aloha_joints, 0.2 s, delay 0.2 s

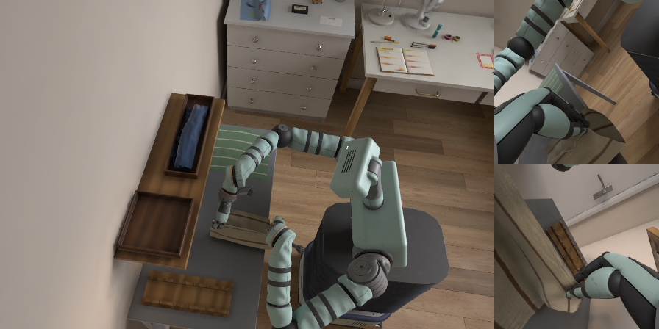R joints 108 36 -62 77 108 -63 -9, 644 88 898, 31 10 -95, 8 99 13, 0, tips 12 38 105, 19 44 106, 2 40 106. L joints 78 55 -23 128 131 -108 25, 437 93 899, 12 3 -99, 2 100 4, 0, tips 11 -37 105, 19 -39 104, 2 -40 106. Torso joints 84. Base. Camera 522 623 2111, 3 -55 -83, -99 -11 4
[1.359, 0.966, -0.397, 2.238, 2.287, -1.891, 0.443, 0.00, 0.011, -0.037, 0.105, 0.019, -0.039, 0.104, 0.002, -0.040, 0.106, 1.892, 0.620, -1.083, 1.340, 1.882, -1.105, -0.158, 0.00, 0.012, 0.038, 0.105, 0.019, 0.044, 0.106, 0.002, 0.040, 0.106, 0.084, 0.000, 0.000, 0.000]

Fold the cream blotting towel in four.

[1.392, 0.958, -0.403, 2.222, 2.298, -1.884, 0.454, 0.00, 0.015, -0.055, 0.097, 0.016, -0.028, 0.099, 0.004, -0.033, 0.102, 1.913, 0.631, -1.086, 1.346, 1.888, -1.132, -0.147, 0.00, 0.015, 0.058, 0.097, 0.017, 0.032, 0.101, 0.004, 0.033, 0.102, 0.084, 0.000, 0.000, 0.000]
